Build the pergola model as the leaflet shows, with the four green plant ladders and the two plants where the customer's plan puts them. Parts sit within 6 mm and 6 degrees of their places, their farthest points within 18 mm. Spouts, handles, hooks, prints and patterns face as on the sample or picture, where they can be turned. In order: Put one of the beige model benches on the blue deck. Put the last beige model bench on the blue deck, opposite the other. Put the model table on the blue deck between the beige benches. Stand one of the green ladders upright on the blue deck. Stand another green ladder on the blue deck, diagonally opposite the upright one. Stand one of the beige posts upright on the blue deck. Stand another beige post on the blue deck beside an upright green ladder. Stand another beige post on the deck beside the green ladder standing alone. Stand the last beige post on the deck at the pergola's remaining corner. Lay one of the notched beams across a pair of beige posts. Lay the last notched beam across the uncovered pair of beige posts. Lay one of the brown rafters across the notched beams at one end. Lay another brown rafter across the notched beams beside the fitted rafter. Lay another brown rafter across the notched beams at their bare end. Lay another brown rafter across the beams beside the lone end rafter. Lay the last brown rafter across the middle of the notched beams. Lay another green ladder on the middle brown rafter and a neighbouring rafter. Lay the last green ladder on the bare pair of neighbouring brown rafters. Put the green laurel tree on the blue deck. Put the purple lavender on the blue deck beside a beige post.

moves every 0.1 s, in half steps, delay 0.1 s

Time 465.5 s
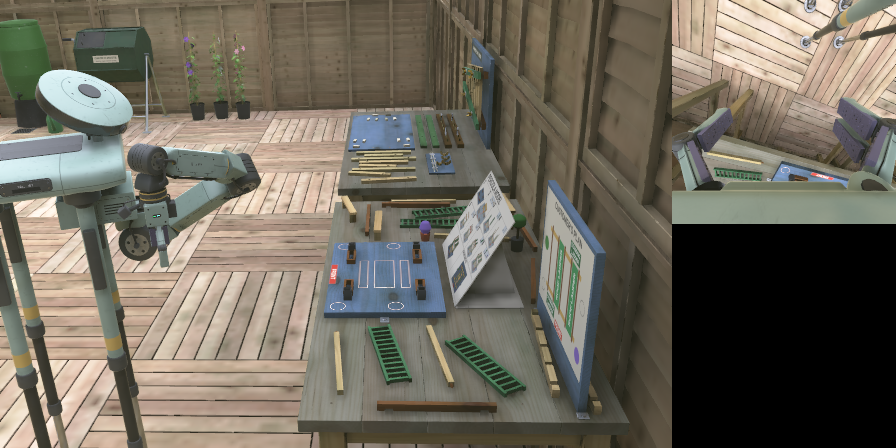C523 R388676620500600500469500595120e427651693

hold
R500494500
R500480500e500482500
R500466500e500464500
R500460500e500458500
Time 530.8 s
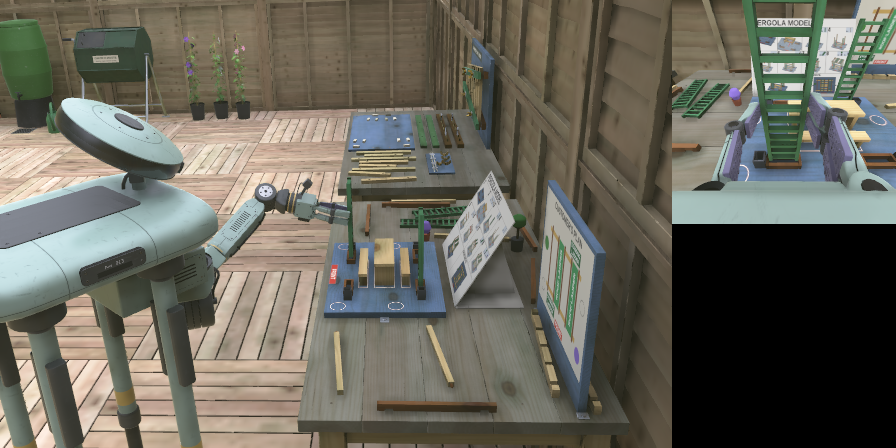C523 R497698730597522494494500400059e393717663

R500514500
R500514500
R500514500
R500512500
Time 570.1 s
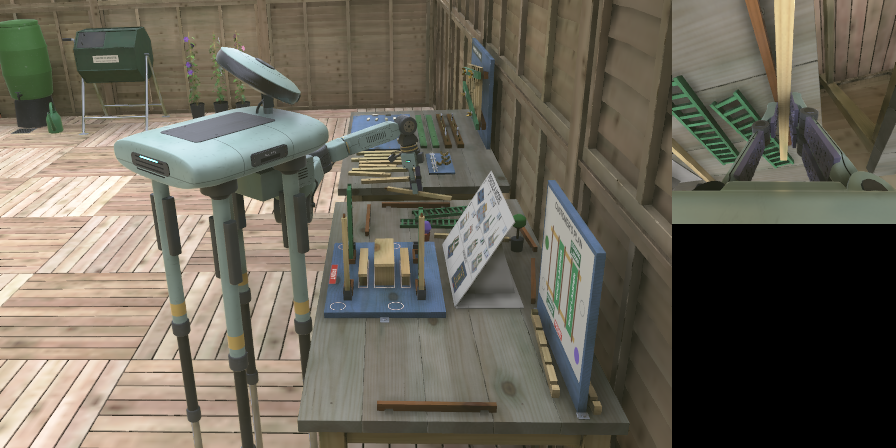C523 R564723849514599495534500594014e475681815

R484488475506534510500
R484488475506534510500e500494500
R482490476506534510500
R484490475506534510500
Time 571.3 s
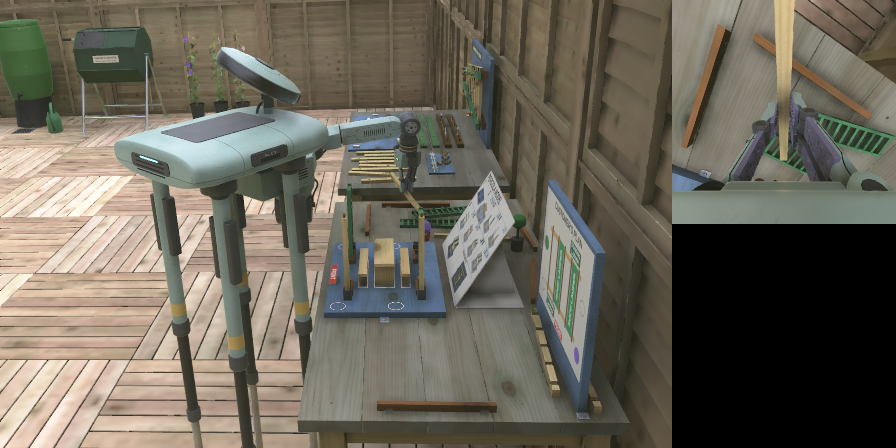C523 R553716832495599512591500541014e467666814

R484490475510534503500
R486488476511536501500
R485488478511534501500
R484490475511534501500
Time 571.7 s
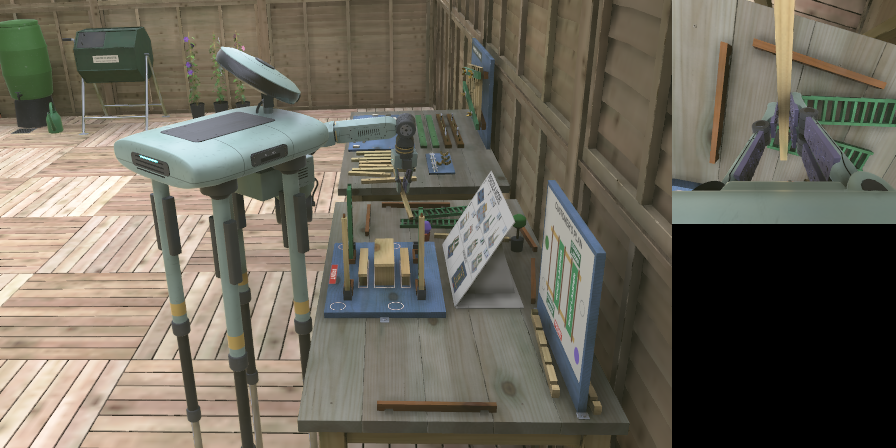C523 R549713826497598521599500514014e462663813

R484490475511534501500
R487488474512536500500
R487488474512536500500
R484488475510534499500
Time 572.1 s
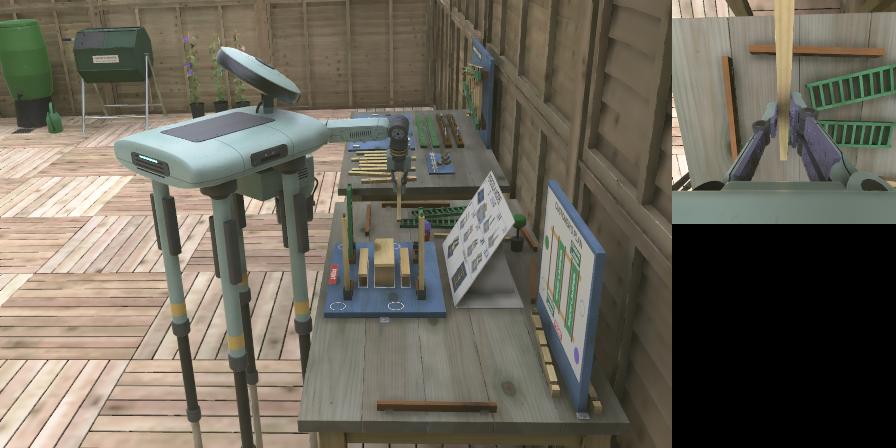C523 R546711821503595530599500488014e455660813

R484490475509534496500
R484490475511534497500
R486490476511534497500
R487490474509534496500
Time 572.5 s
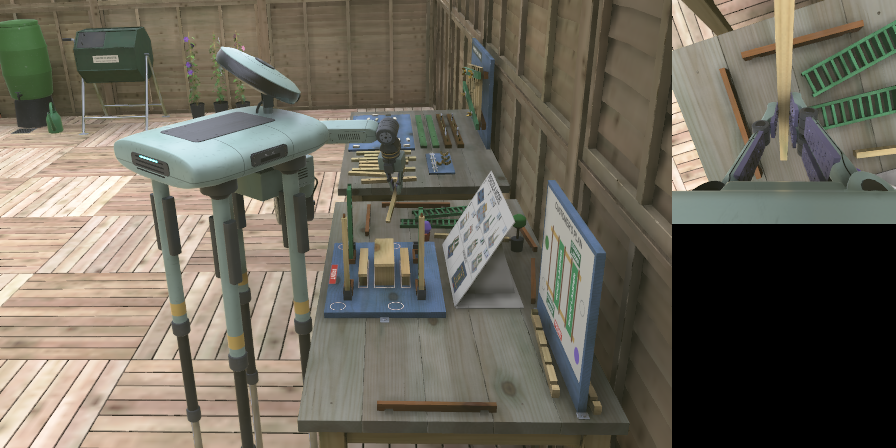C523 R543708815514592536592501462014e446660811

R487490474508534493500
R486490476508534493500
R486488476508536493500
R487488474507534492500
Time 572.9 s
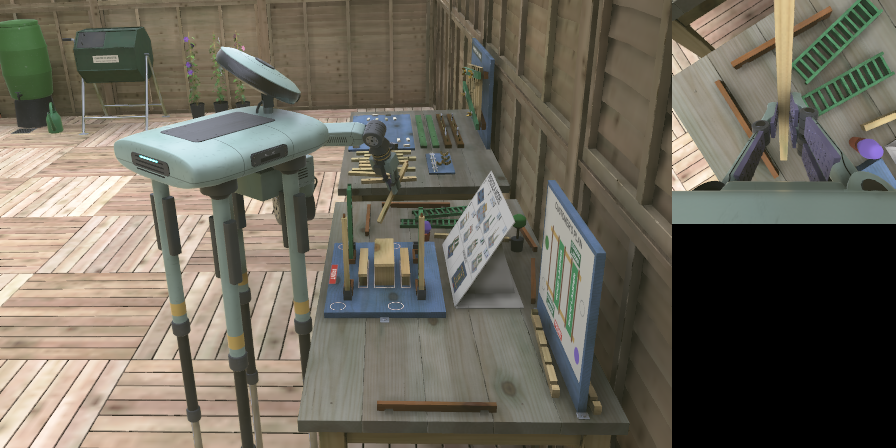C523 R540706810528589537579501439014e436663810

R485490473507534492500
R485490473508534491500
R487490474506536490500
R487490474505536491500
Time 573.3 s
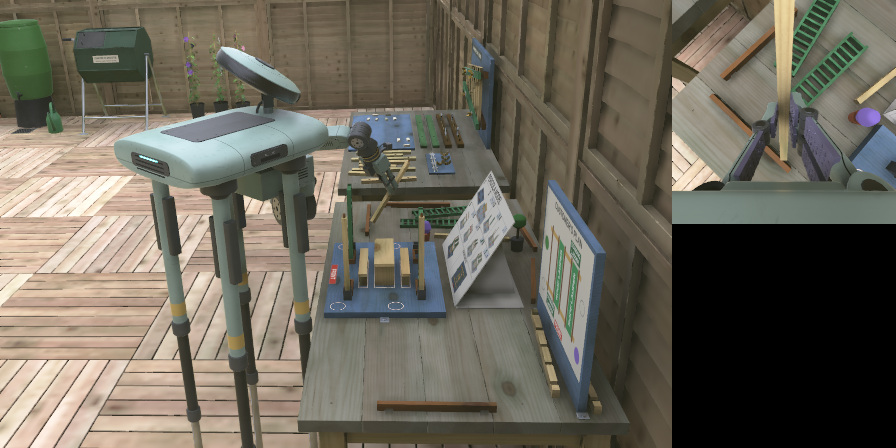C523 R537703804543584533560501420014e425669808

R485490473505534491500
R486488471504534489500
R486488471504534489500e462562485
R487490474503534490500
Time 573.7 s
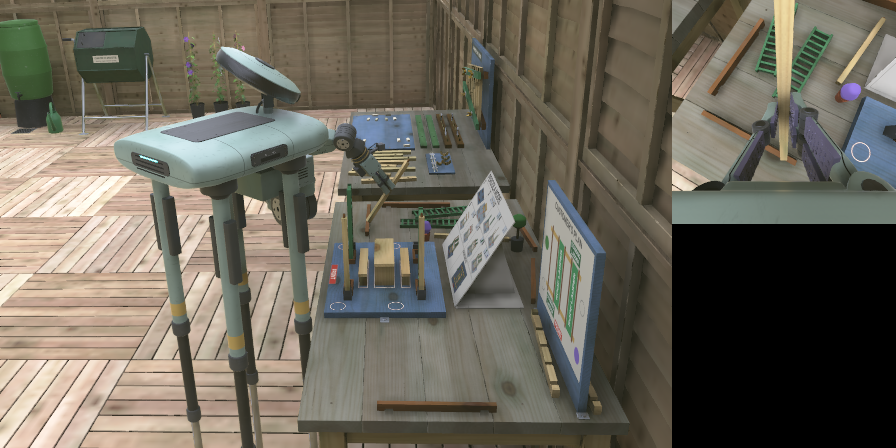C523 R533701798557579523537500407014e415680805

R485490473501536489500
R485490473501536489500
R485490473500534488500
R486490471500534488500
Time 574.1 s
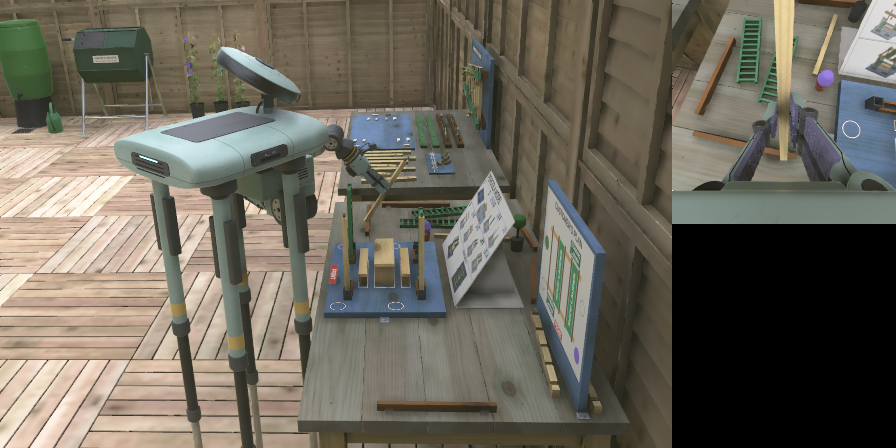C523 R530699792568573508511501401014e409693801

R486490471500536488500
R485490473499536490500
R485490473497534489500
R485490470497534489500
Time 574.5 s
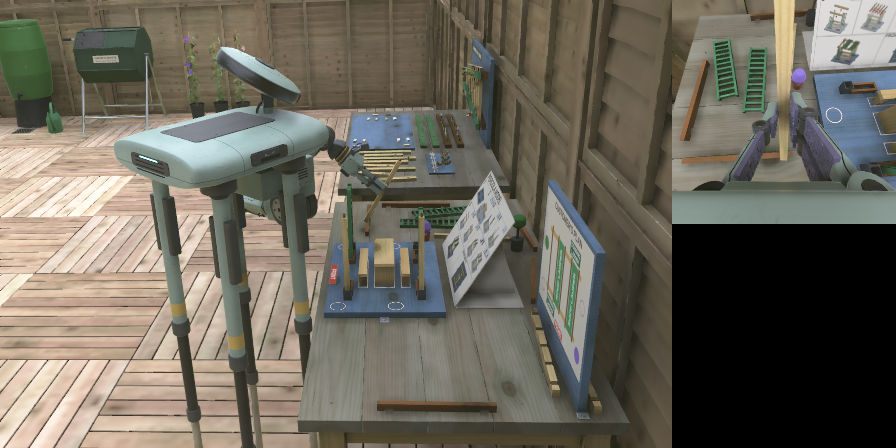C523 R527696785573567489484501401014e407706798

R485490470497536489500
R485490473495536488500
R485492470494536490500
R485492470493534492500
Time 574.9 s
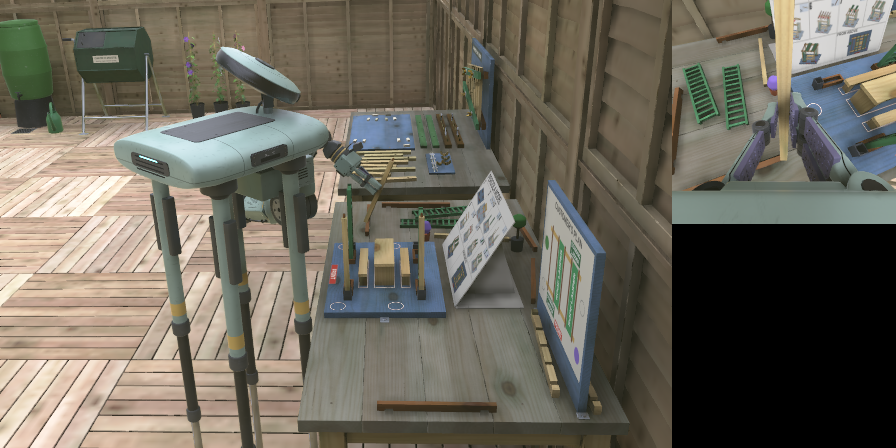C523 R523694779573560467458501409014e410716797

R484492472493534492500
R484492472493536492500
R483492469493536492500
R483492469491534492500
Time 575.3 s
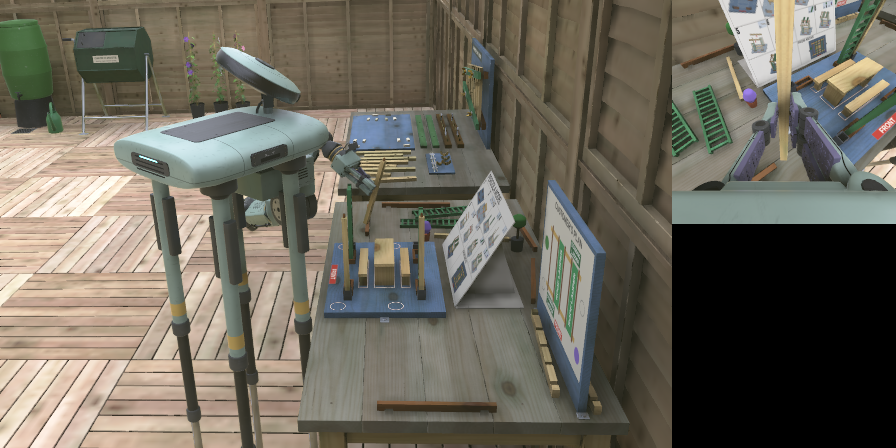C523 R519692773565553446436500423014e416723797

R482492471491534492500
R484494472491536492500
R484494472490536494500
R482494471490536494500
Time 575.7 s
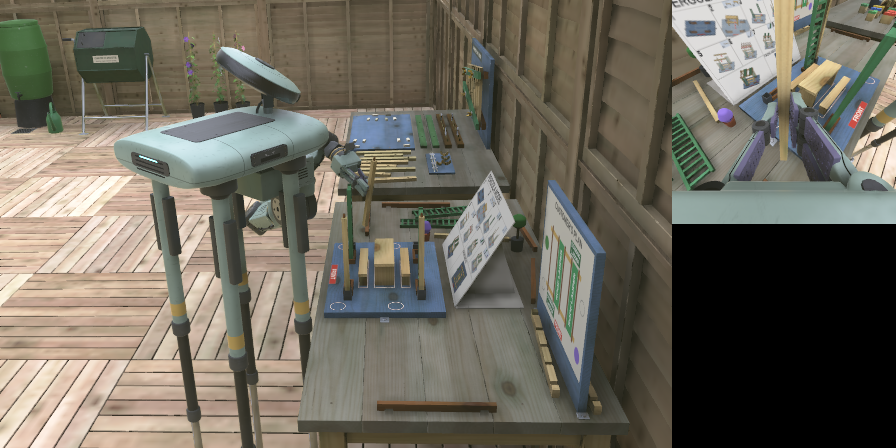C523 R515690766551544427418501443014e422728799

R481496468491534495500
R482496471490534497500
R482498471488536498500
R482500471488536498500
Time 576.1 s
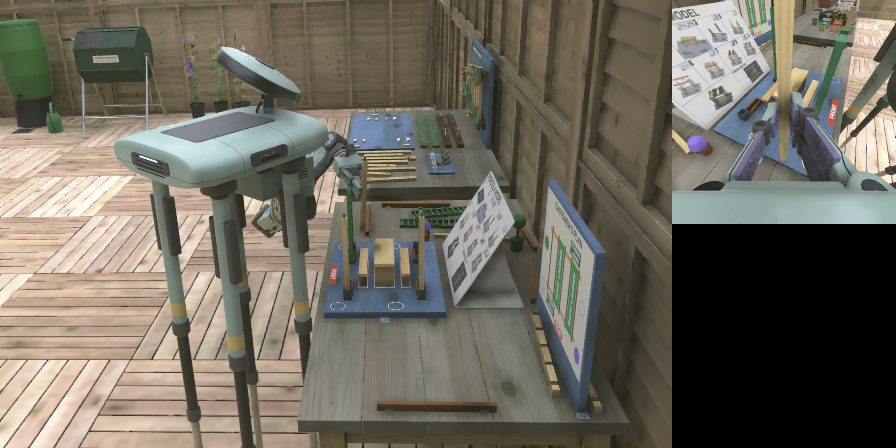C523 R511689760531537412406501467014e430731800

R482500471488536498500
R480500470489534499500
R476502465491530499500e523512500
R473506462491524499500e513516494
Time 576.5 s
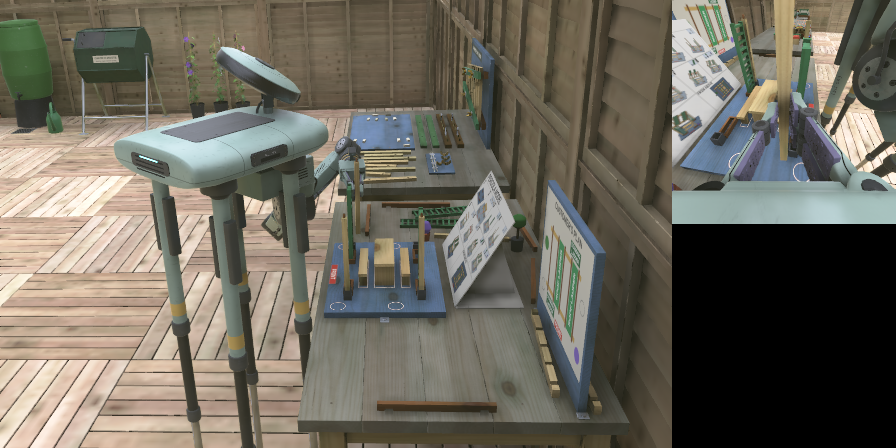C523 R507689753507528404400500493014e439735801

R480512470496514500500
R489516482
R495512493
R499506497500500500500
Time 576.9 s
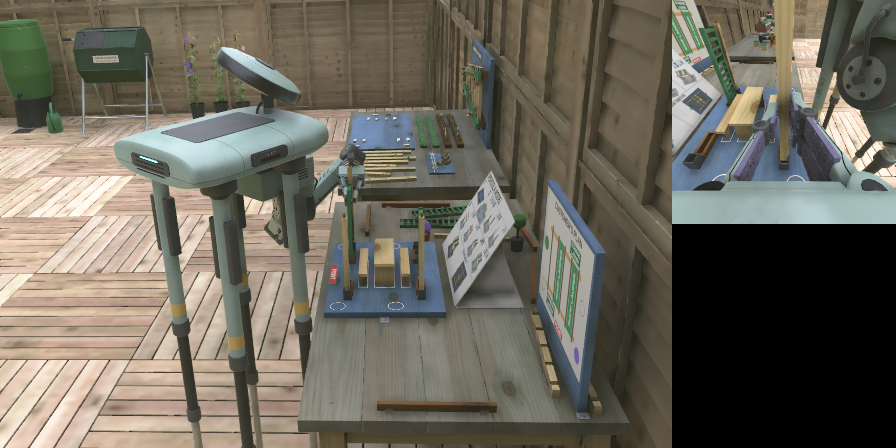C523 R503692747496524403400500505014e440739799

hold
hold
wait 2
R500500500500502500500
hold
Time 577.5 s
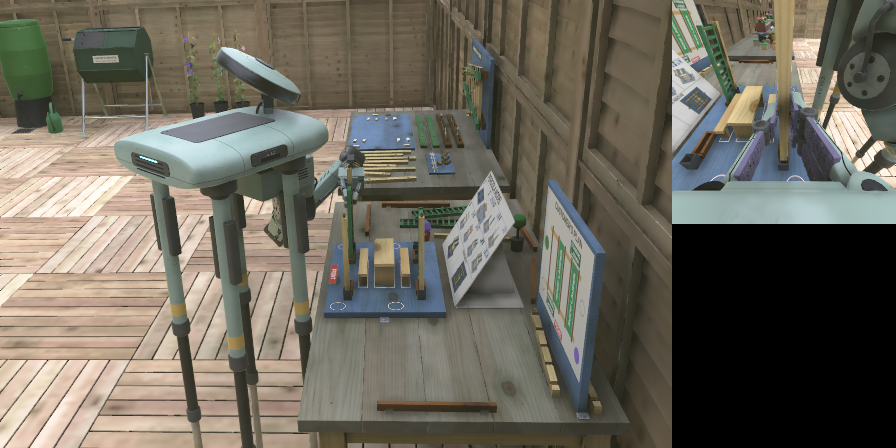C523 R503692747496524403400500505014e440739798

hold
R500504500
R502508501
R502510501
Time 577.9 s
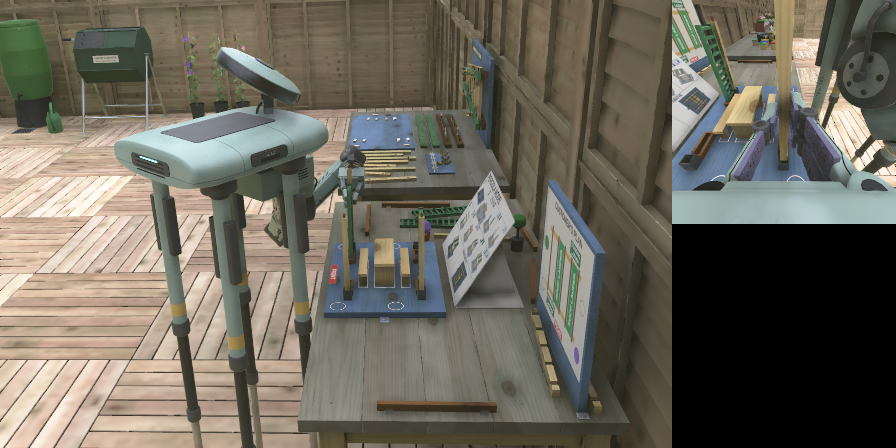C523 R503693747495524403400500506014e440739798

R499510502
R499514502
R500518500
R500518500
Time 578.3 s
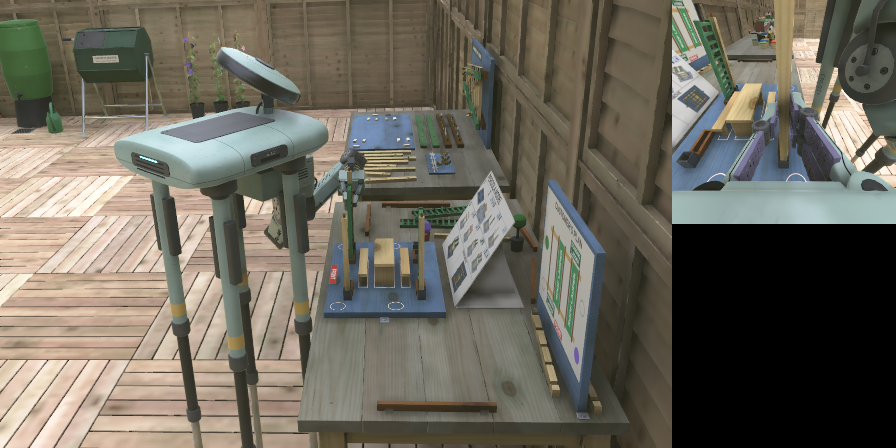C523 R503695747495524403400501506014e440741797

R500522500
R501524498
R501522498
R500518500
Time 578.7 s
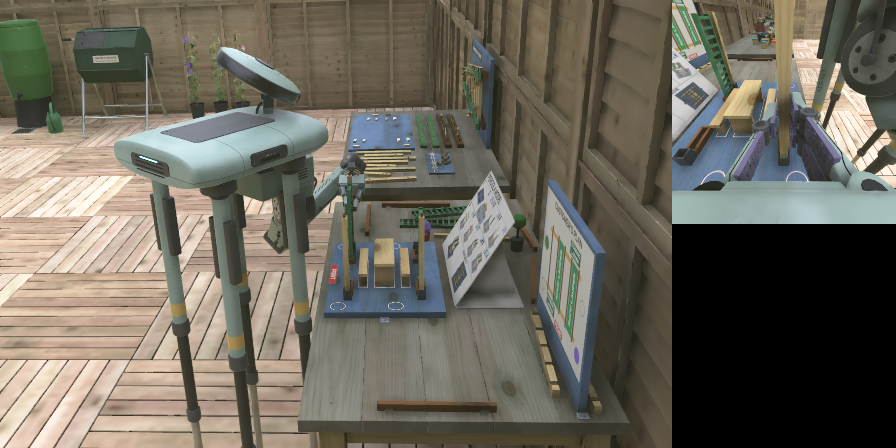C523 R503699747495524403400501505014e440745794

R500512500
hold
hold
R500508500
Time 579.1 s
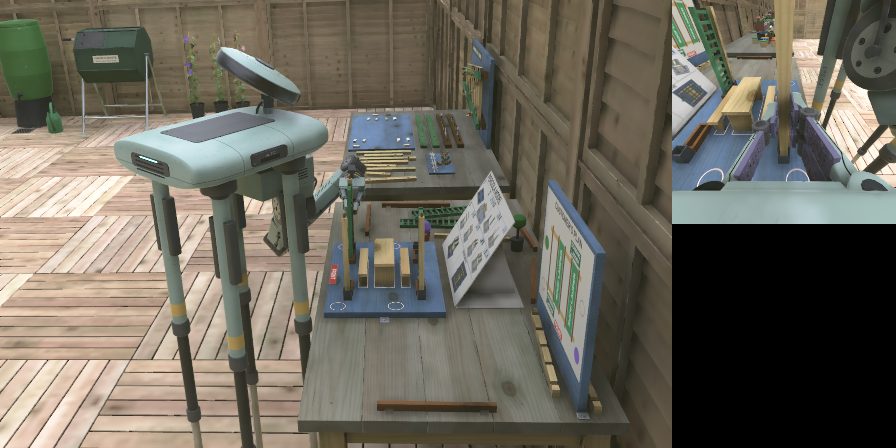C523 R503701747495524403400501506014e440746793

R500512500
R500514500
R501512498
hold
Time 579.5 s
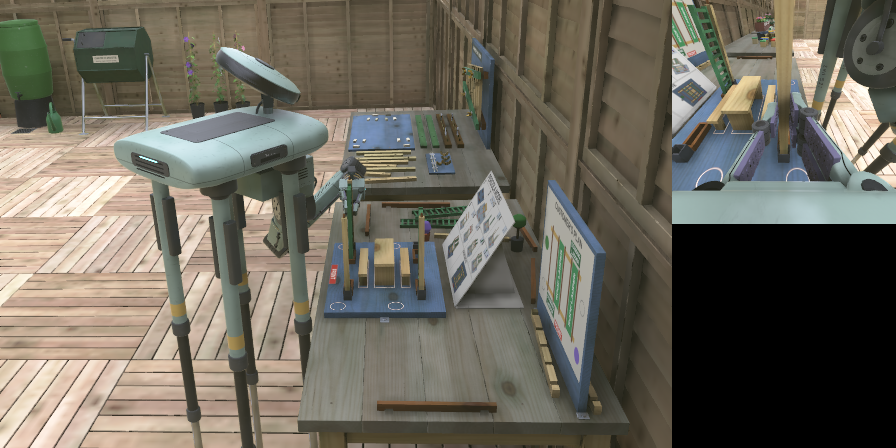C523 R503702747495523403400501505014e440747792

hold
R501506498
R501502498502500501519
hold
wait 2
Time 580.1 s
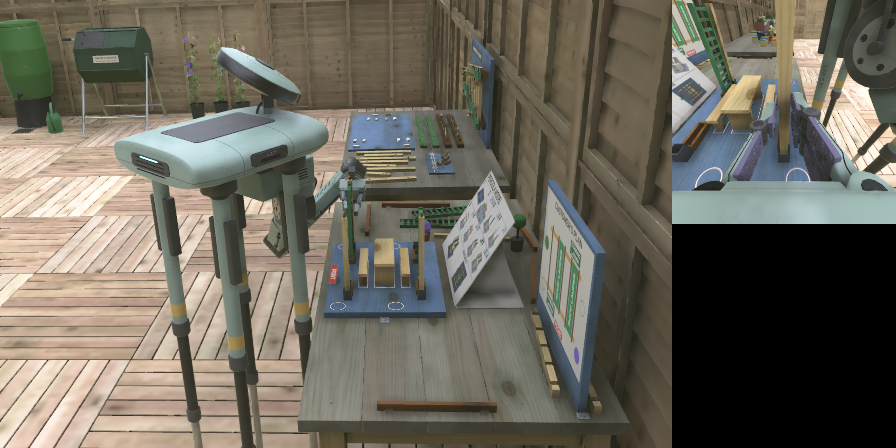C523 R503702747495524403400500505021e440747792

hold
hold
hold
hold
R499496511
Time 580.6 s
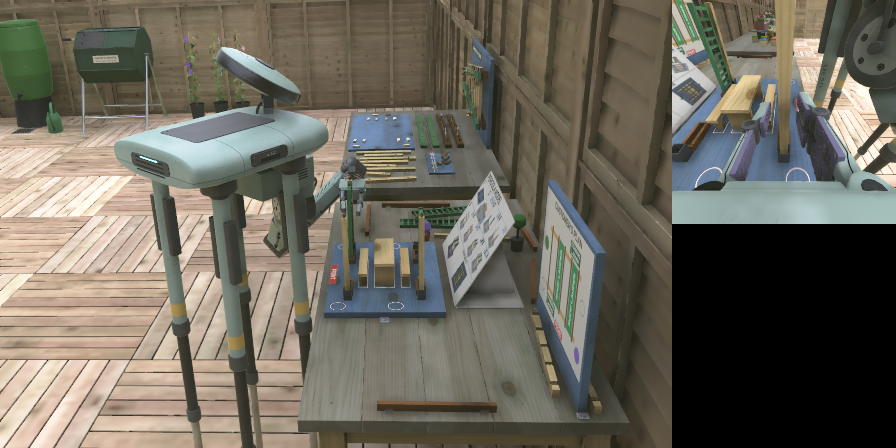C523 R503702747495524403400500505033e440747792

R500492523
R502484533
R504474537502500501506e500464528
R512460523504500509500e506444542
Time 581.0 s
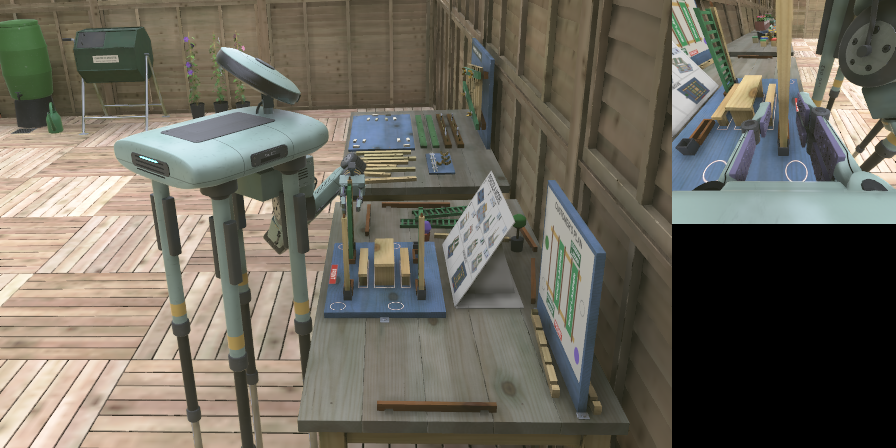C523 R503700752495524403400500505033e440745794

R521450507508498518500e512430551
R541464496511496525500e527430550
R559482494512496528500e539434545
R566502494513498530500e545442538
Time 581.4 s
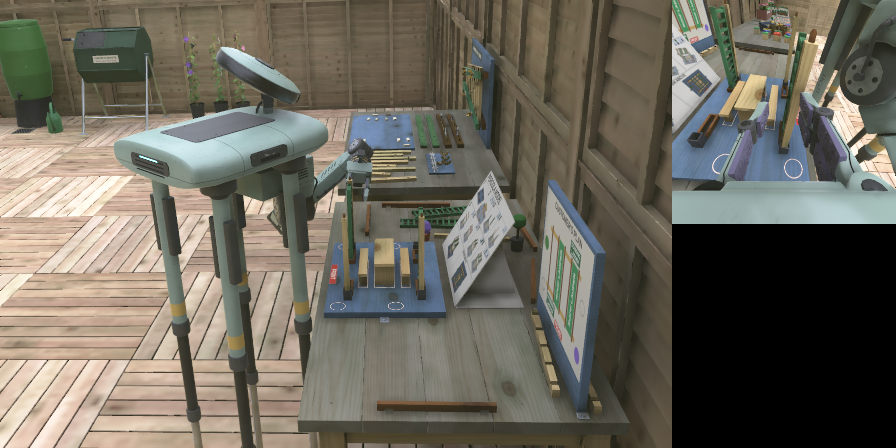C523 R510691754492530405401485503039e443730805

R563518495512498532500e545454526
R563532495512498532500e546464520
R556540495511498529500
R549550496509498524500
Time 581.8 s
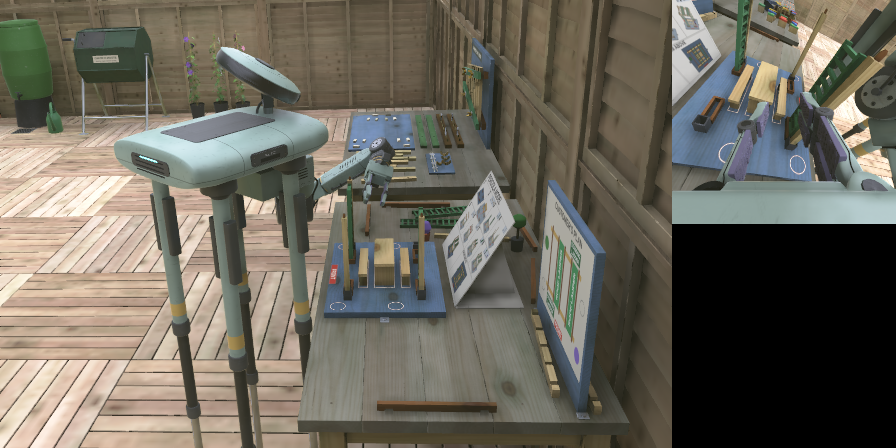C523 R524696753485536408408461500039e454719811

R539552497506498517500
R524544498
R507530500
R500514500502500501500
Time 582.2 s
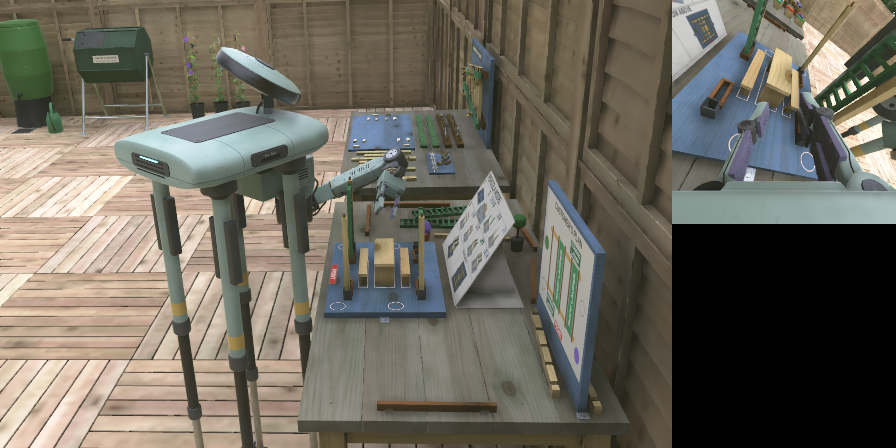C523 R531706752481537409413452498039e461719812

hold
hold
B503502500
B511510499
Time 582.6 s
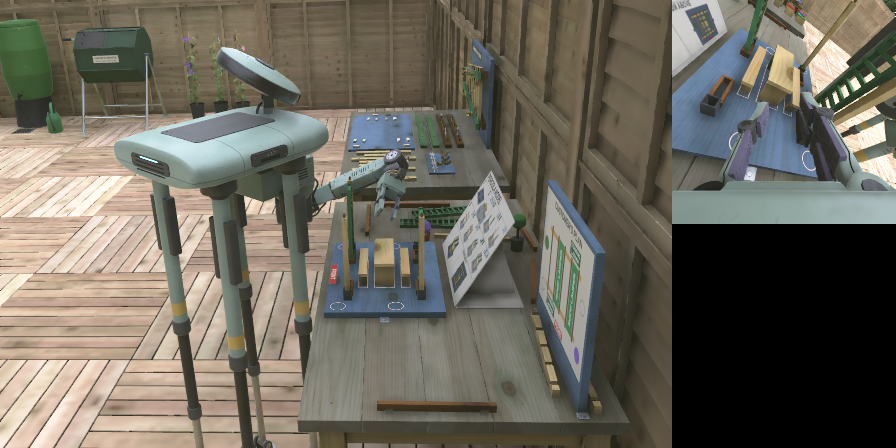C523 R531707752481538410413451498039e460720811

B521520499
B529527499
B532529499
B529526498
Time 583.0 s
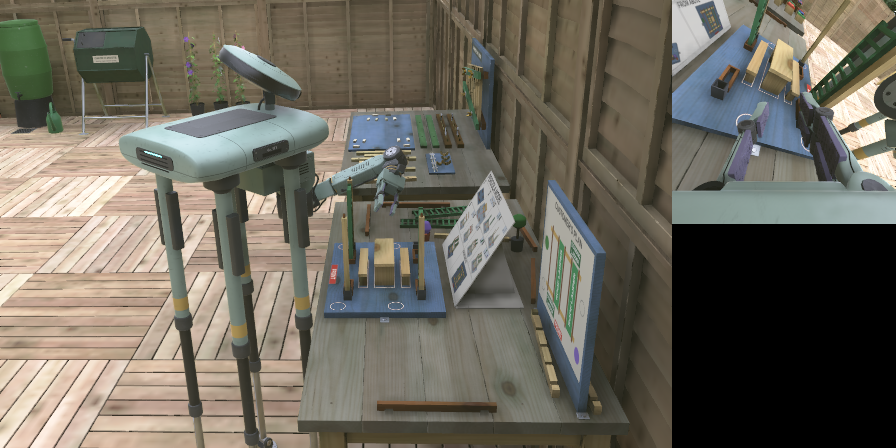C523 R531707765480538410413451498039e461720822

B521518499
B509507500
hold
hold
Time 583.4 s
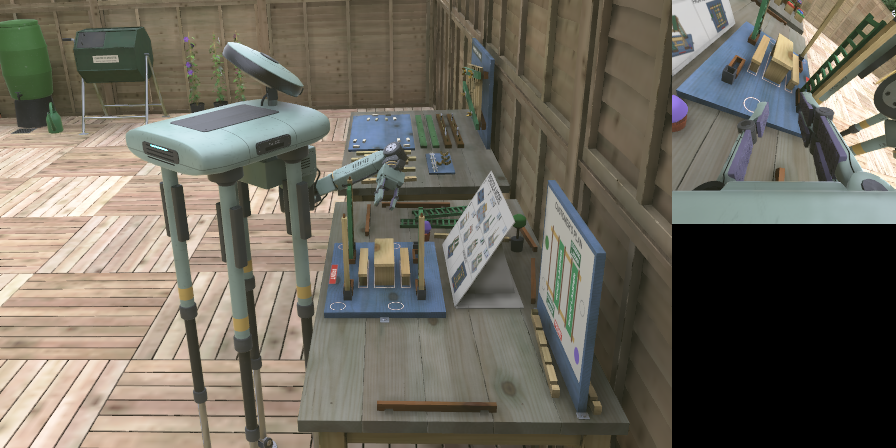C523 R532707775480538410413451499039e461720835

hold
hold
hold
hold
R504492505
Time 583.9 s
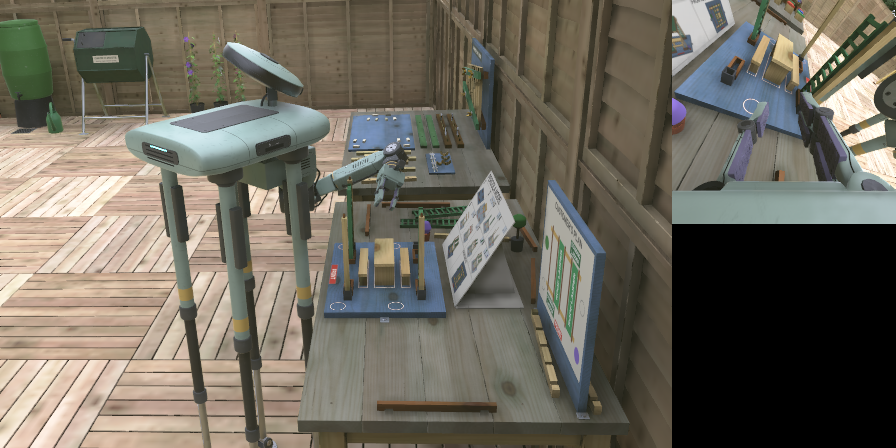C523 R532707774480538410413451498039e461720834

R511484513503498499500
R527484529513492498500
R541490544523488497500
R550496554528486495500
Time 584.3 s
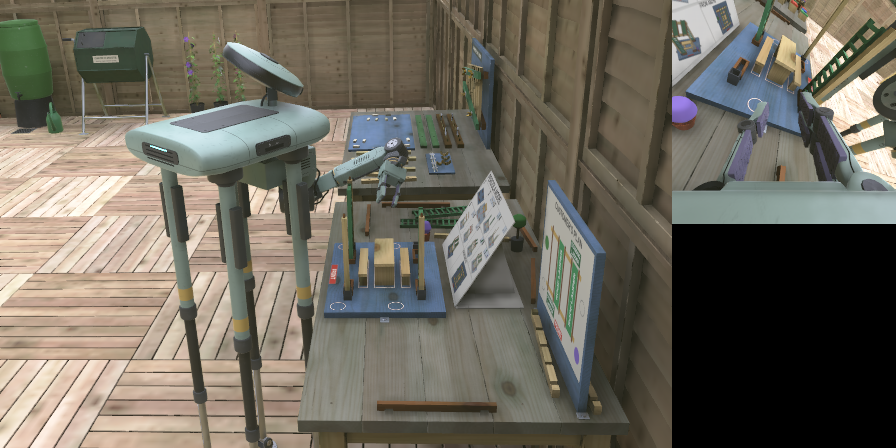C523 R535704778483542411412452494039e463716835

R554500559530484496500
R555502557531482499500
R559502554531480502500
R561502546530480504500
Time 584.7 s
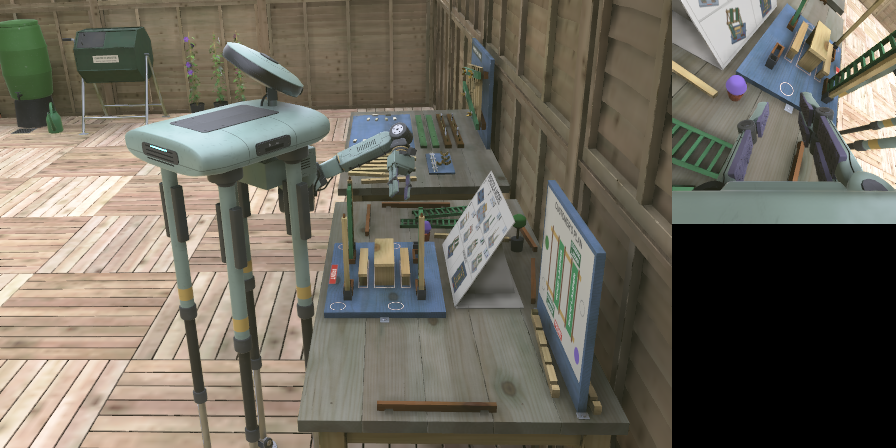C523 R547704790494561421413457474039e468703838

R565502540532480504500
R570502526531480506500
R573504514530480508500
R573508498529480510500
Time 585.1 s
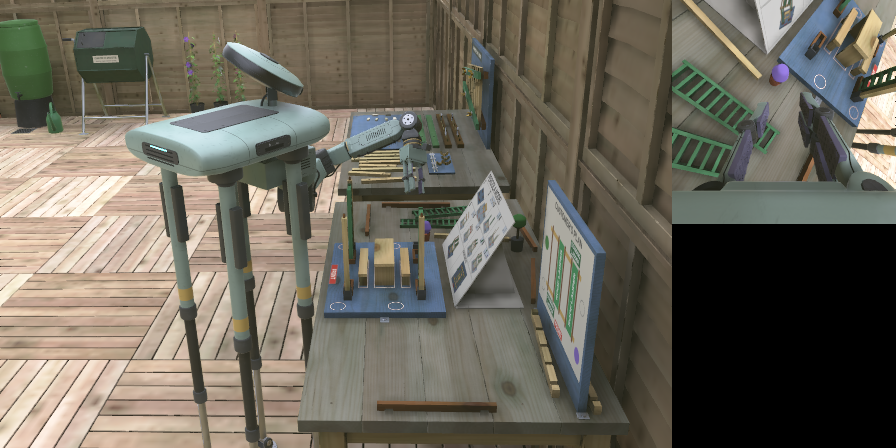C523 R561704799501577436420462453039e477691838

R569510484529480510500
R564514472528480511500
R561516466526478515500
R557518461525478517500
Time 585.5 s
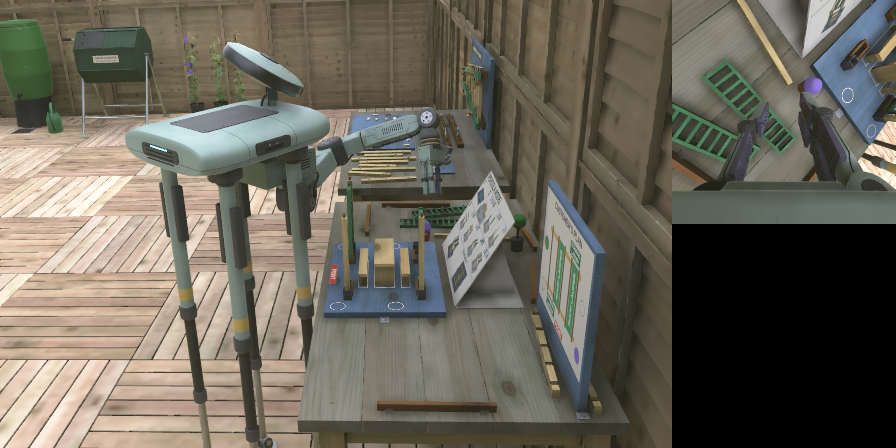C523 R576706796502589455432468434039e490679834

R555520460525478517500
R552520458524480518500
R548520456521480519500
R546522455521478519500
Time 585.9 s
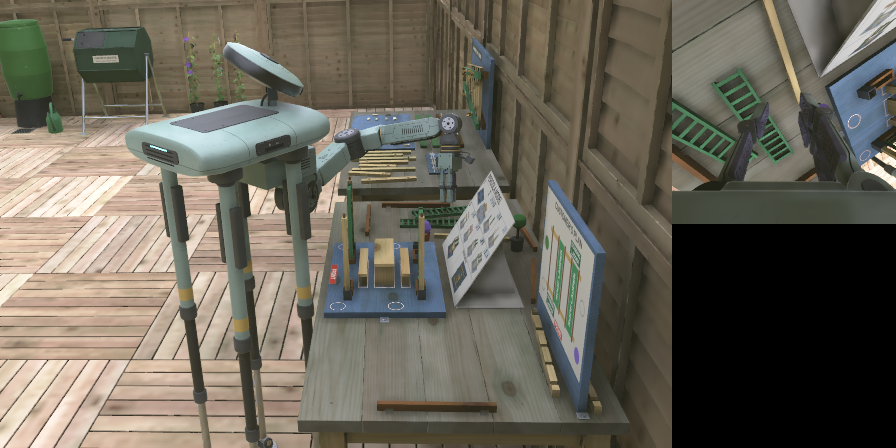C523 R588710788495596472448473419039e506671826

R545522457519478520500
R545522457518478522500
R543526458515478522500
R543530458512482519500
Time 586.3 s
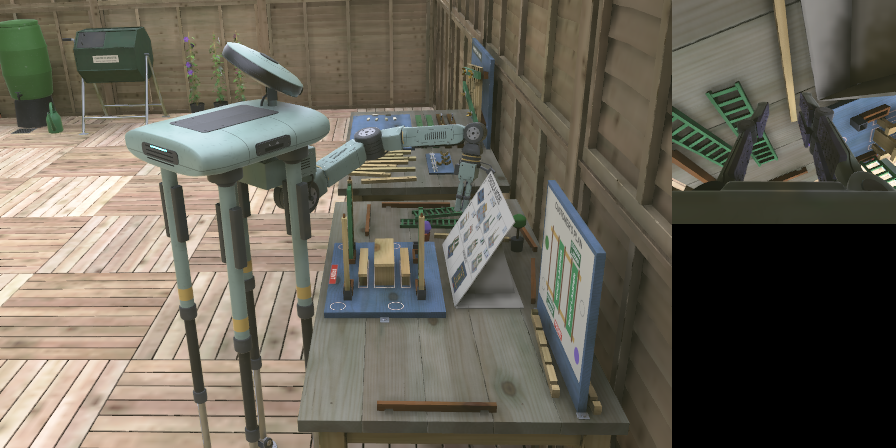C523 R599715778482597484466479408039e523668811

R542532459510486515500
R527530474505492507500
R510524490502498501500
R503514499
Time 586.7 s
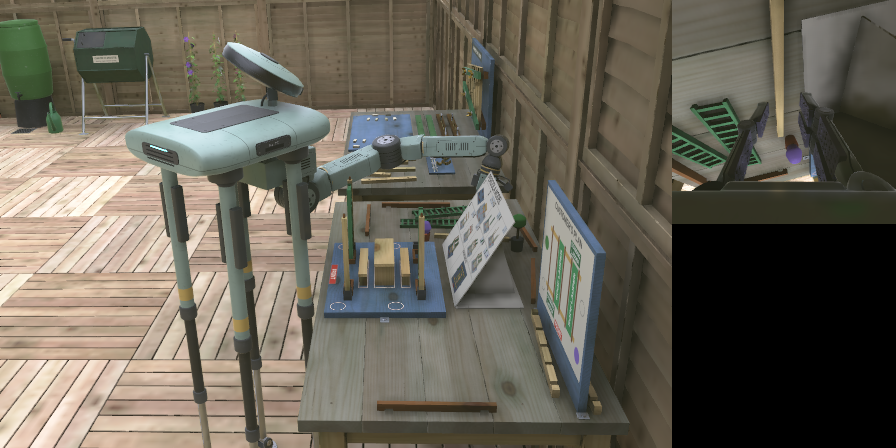C523 R607722770472595489479482404039e536671797

R501506498
hold
hold
hold
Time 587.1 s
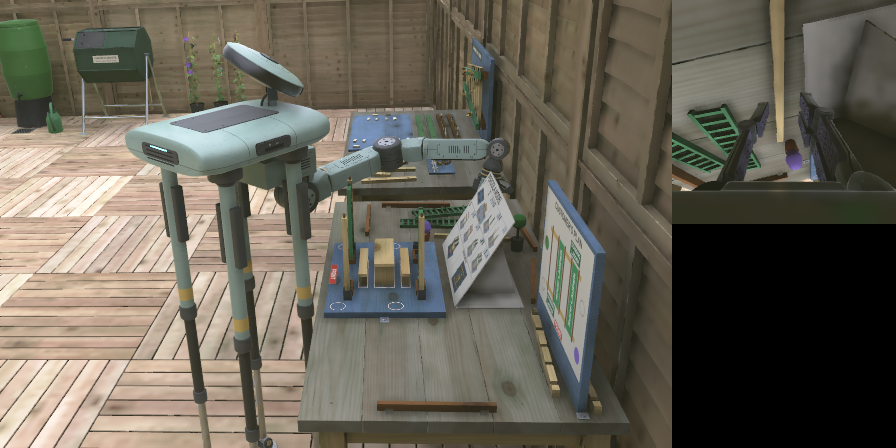C523 R607724769473596489478483404039e536672796

R500512500
R500526500
R500540500
R500546500
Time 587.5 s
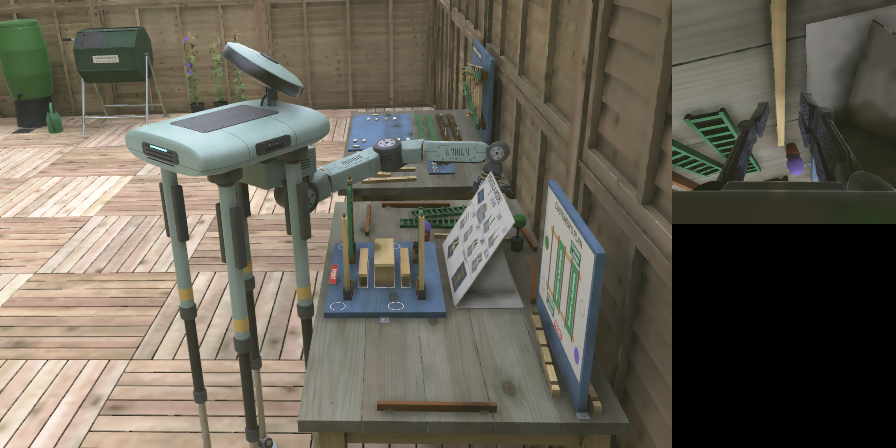C523 R607728769473596489478483404039e536673797

R500538500
R500526500500500500461
R500512500
R500504500
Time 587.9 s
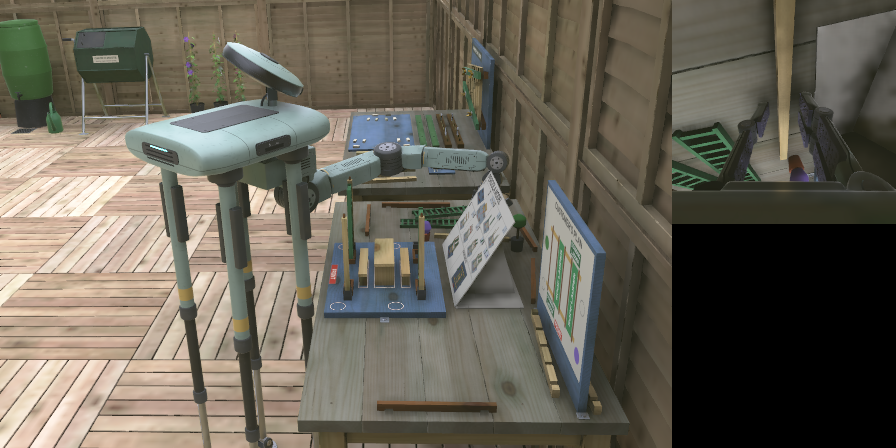C523 R607735769473596489478483404036e536677798

hold
hold
hold
R500488500
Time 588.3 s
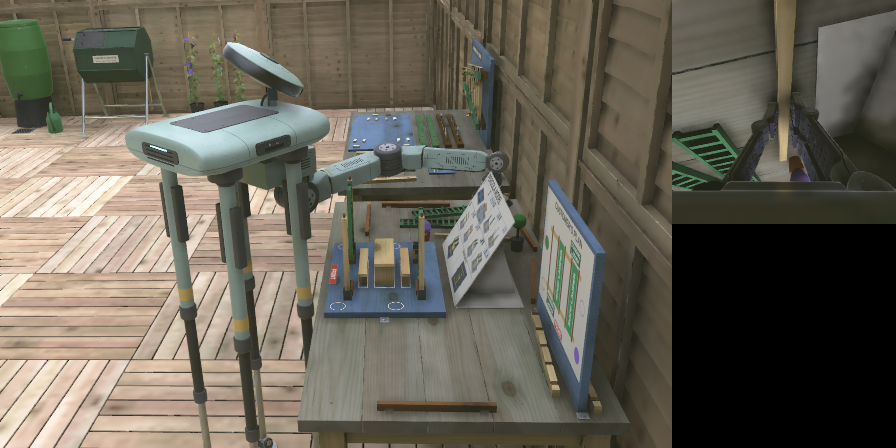C523 R607735769473596489478483404015e536677798

R499474502
R495454509499502497500
R491440520499504495500
R480434544497508485500
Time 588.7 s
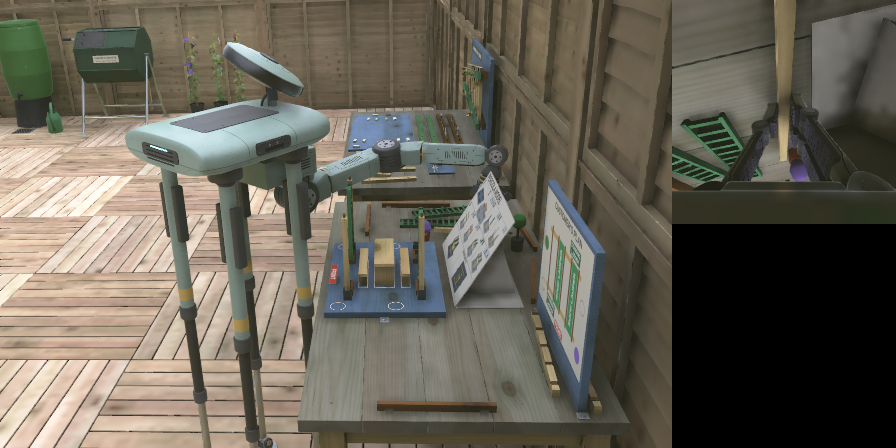C523 R606728771474596489477483404014e535674799

R469434563496512475500
R463436576494514471500
R463438576492514470500
R464440574492514470500
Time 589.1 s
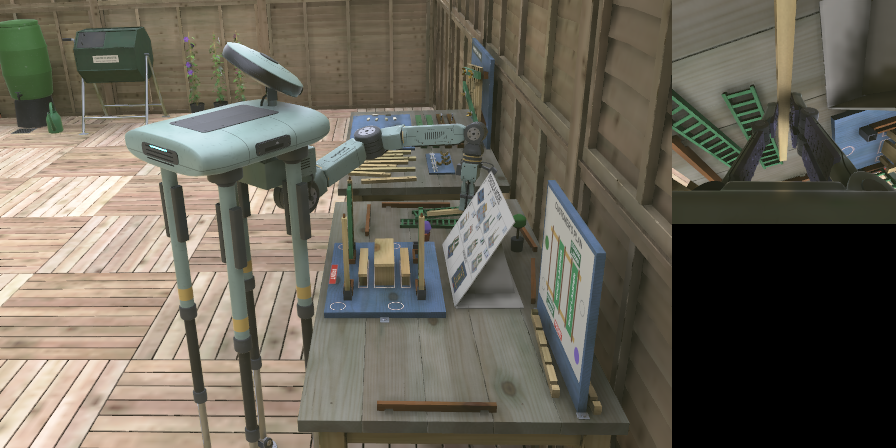C523 R600714785492599487465485407014e521666813

R462440575491516472500
R462440575488516472500
R463442576486516471500
R461442577486516471500
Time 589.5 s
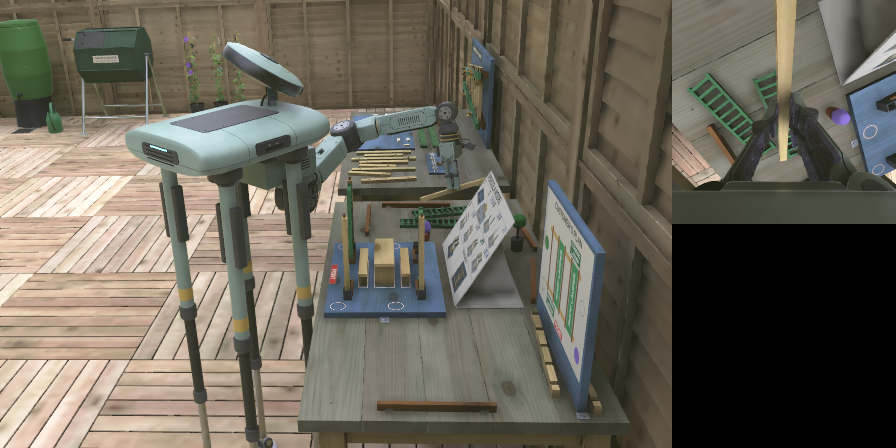C523 R591700801513597479452488413014e500664827

R460444574486516471500
R456448574485516473500
R449450577485516473500
R443458576483518474500
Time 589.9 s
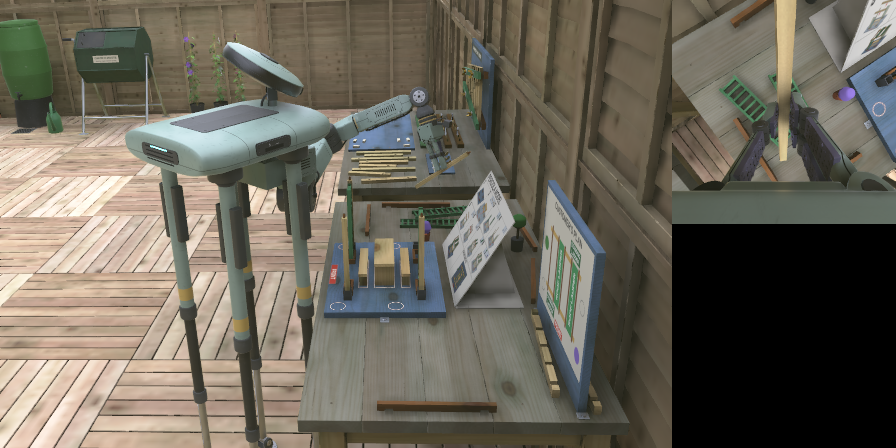C523 R582688818530589466439491421014e483669835

R436466572480518475500
R429478568480518475500
R423488562482518476500
R416496553481518477500
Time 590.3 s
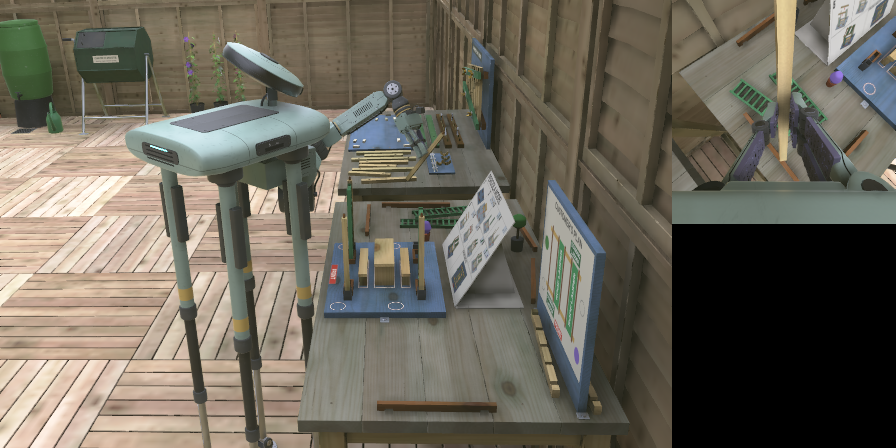C523 R567681834541576449427494432014e469678839

R411498543478518478500
R403498532475518479500
R400500521476520482500e440534496
R401500512476520482500e437522494
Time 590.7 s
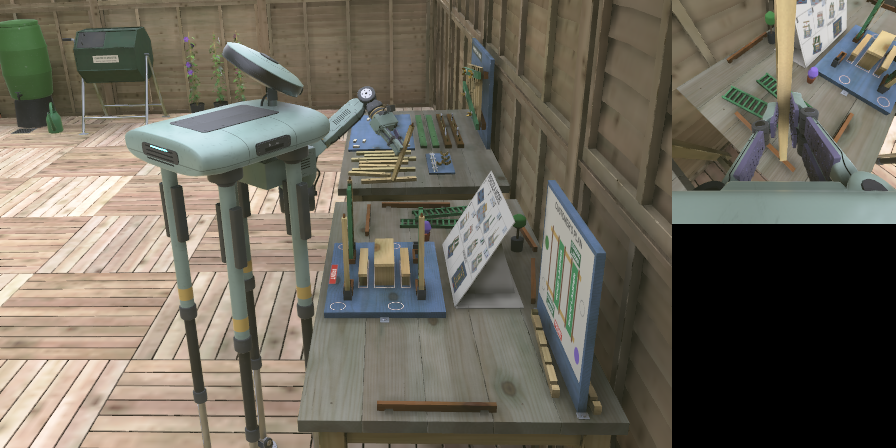C523 R546681843545558432418497443014e457690840

R400498505476520482500e439524490
R397500499475520483500e444532489
R397500494474520485500e452540487
R406502495476518489500e455528486
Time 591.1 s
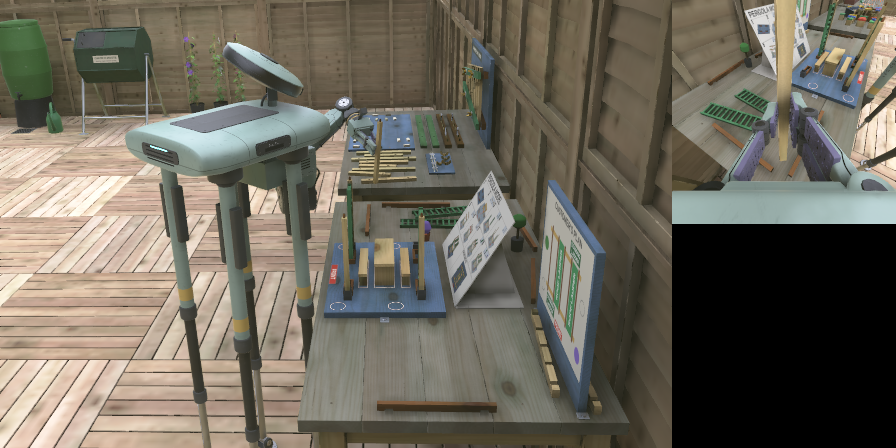C523 R524680844541538417411500455014e443696838

R420508495483514493500e447504484
R446514497490508497500e454488488
R471518497e470488492
R492512498
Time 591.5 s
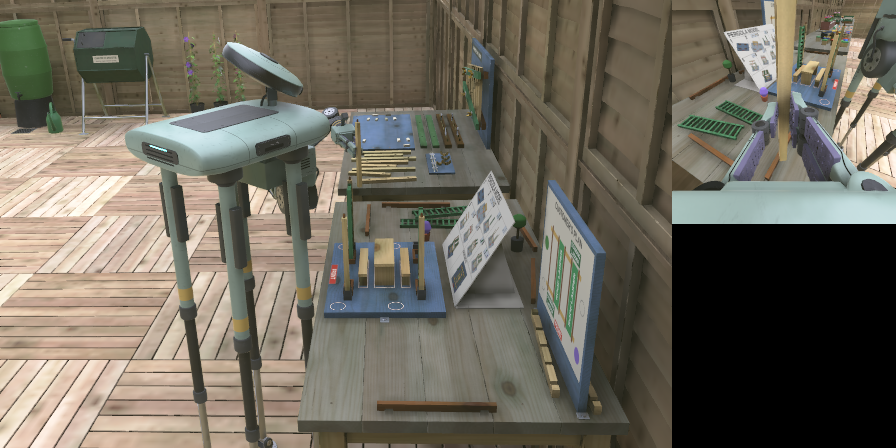C523 R509682843537526411407501462014e432699834

hold
R500500500
hold
B499499499
B497496494
